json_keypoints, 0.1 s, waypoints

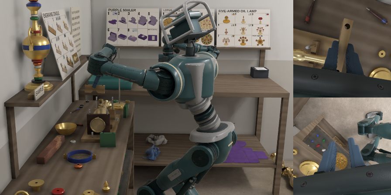R 321 -320 952, -2 0 -100, -100 0 2, 23. L 525 133 941, 33 21 -92, 54 -84 0, 15. Base. Camera -806 1755 1420, 51 -82 -25, -85 -53 1
{"right": {"points": [322.5, -319.7, 1071.8, 342.2, -320.0, 951.4, 298.9, -320.1, 952.1]}, "left": {"points": [486.0, 107.8, 1051.5, 534.9, 118.4, 941.1, 516.0, 148.3, 941.2]}, "base": [0.0, 0.0, 0.000]}

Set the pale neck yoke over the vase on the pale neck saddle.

{"right": {"points": [323.7, -319.7, 1071.4, 342.9, -320.2, 951.0, 299.6, -320.6, 951.8]}, "left": {"points": [441.9, 91.3, 1058.8, 489.6, 112.1, 950.2, 478.4, 129.1, 950.4]}, "base": [0.0, -0.2, -0.001]}
